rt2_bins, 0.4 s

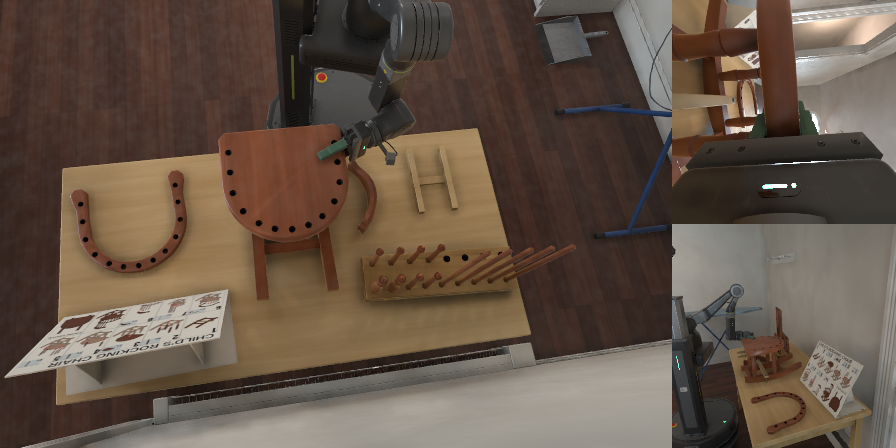R -16 -477 232, -78 -63 1, 1 0 100, 32. Base. Camera 6 -995 1303, 3 32 -95, 99 13 7

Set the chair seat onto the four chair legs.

0 128 128 127 132 123 128 144 128 128 128
